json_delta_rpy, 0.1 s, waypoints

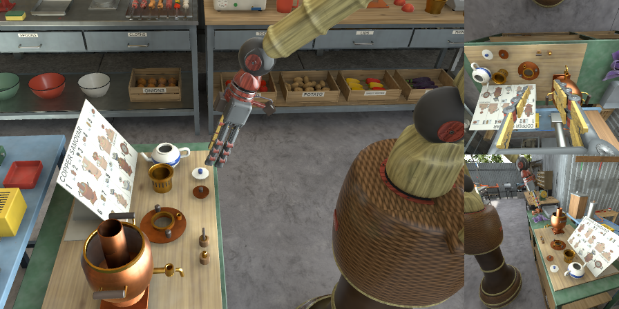R 548 -13 407, 33 6 -94, -18 98 0, 54. Camera 458 771 1072, 4 -76 -65, -100 -8 3

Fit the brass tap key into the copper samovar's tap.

{"arm": {"position": {"x": -0.5, "y": 0.0, "z": -63.4}, "rotation": {"roll": 0.0, "pitch": 0.1, "yaw": 0.0}}}
